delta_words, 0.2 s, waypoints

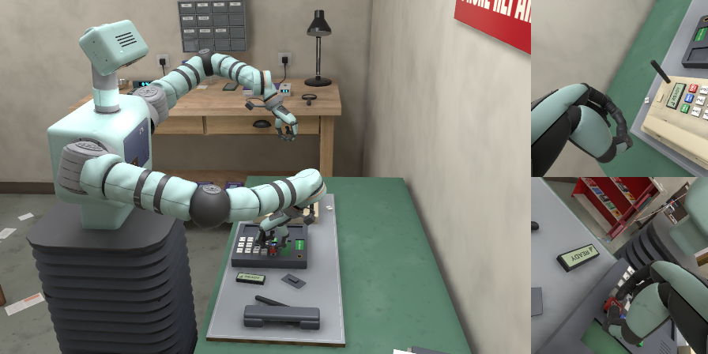R -7 703 1027, 0 100 -3, -100 0 5, 5, tips 15 26 91, 16 49 92, 5 38 53. L 51 542 1395, 0 100 0, -86 0 51, 0, tips 14 -34 90, 17 -43 91, 6 -37 57. Base. Camera 756, -1 43 90, 100 3 0

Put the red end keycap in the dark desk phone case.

R down 9 tipaway 0 close 5t501507497i501494497m500499501 L right 0 open 1t500498499i499501499m500500500 B501500500
